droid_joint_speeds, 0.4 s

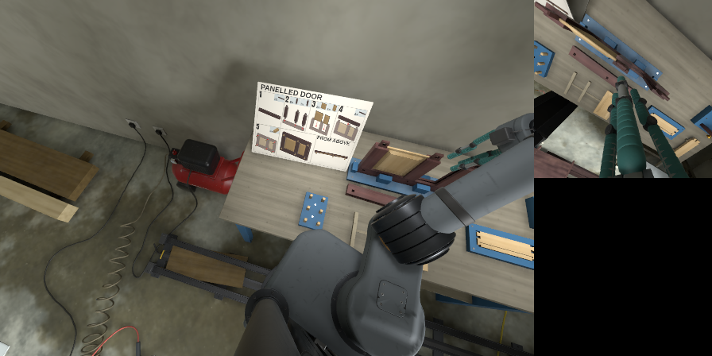R joints -12 39 41 83 -8 73 -149, 598 -89 1089, 0 22 -98, 100 9 2, 30. Torso joints 909. Base. Camera -11 203 1720, 33 23 -91, 57 -82 0

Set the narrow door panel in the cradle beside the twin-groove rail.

[0.21, 0.41, 0.25, 0.37, 0.72, -0.03, -0.11, 0.77, 0.000, 0.000, -0.001, 0.000]
